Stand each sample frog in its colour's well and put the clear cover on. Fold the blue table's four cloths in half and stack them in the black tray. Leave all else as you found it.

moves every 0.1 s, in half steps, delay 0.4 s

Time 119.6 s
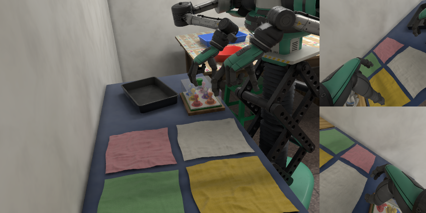C527 R534604497498600491401498490052t515513625i524580626m506580625r490540566l479538559e522550581 L548586429500600500600500495094t515509624i523401625m506398625r490460567l479461560e651565428

R500546500 L481560525504498503500t500496500i500503500m500505500
R502548500e505516497 L479566527504496503500t500501500i500501500m500501500
R500550500e505516495 L479570529t500493499i500504500m500505499r500500499l500500499
R500550502e504516499 L479568529504498501500t500499500i500501500m500502500r500499500l500500499
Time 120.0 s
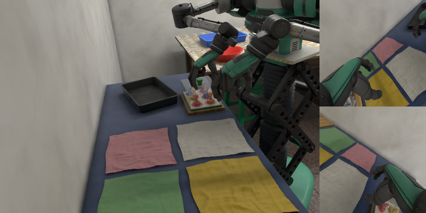C527 R534609497499600491401498490052t515513625i524580626m506580625r490540566l479538559e522552581 L546592432500600502600500496062t515493624i524417625m506414625r490460566l479461560e650567429

R500552502 L481570527506498501500t500494500i500504500m500504500
R500550500 L481570525506496503500t500501500i500499500m500500501r500500501l500500501
R500550500 L484572524504496503500m500499500
R502550500 L486574520
